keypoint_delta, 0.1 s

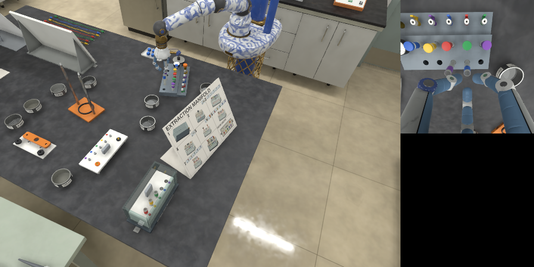R -177 978 1260, 0 100 0, -56 -1 -83, 22, tips 0 -19 146, 16 10 147, -16 9 146. Base. Camera 1924, 3 78 63, 100 -4 0

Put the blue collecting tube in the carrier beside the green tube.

R500508500497501496502501503t500500500i500500500m500500500 B500500500
